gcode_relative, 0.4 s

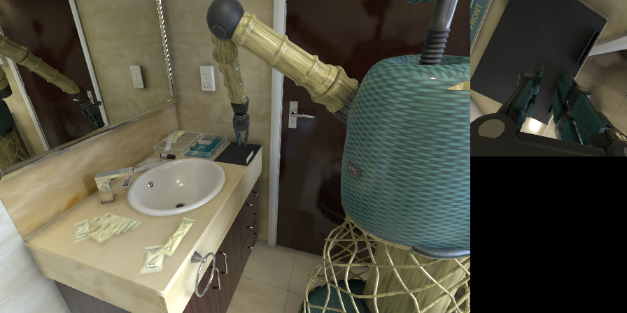R 381 -680 104, -9 -26 -96, -95 32 0, 24. Base. Camera 633 553 634, -15 -88 -45, -98 18 -4

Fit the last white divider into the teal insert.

G91 G1 X-30.2 Y34.9 Z-3.9 A0.5 B-0.6 C-10.4 S24.0
